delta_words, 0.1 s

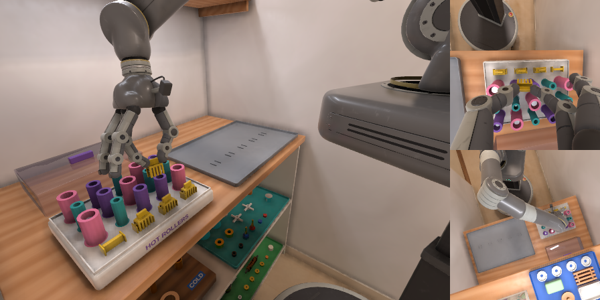R -170 221 439, 10 96 -27, -67 -14 -73, 19, tips 0 -23 176, 30 95 176, 0 19 178, -30 94 176. Base. Camera 392, -1 43 90, 100 2 0

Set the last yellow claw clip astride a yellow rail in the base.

R left 27 up 4 near 48 tipnear 2 ccw 2 tipright 1 close 15t500508497i500500500m500488496r500500500 B500500500
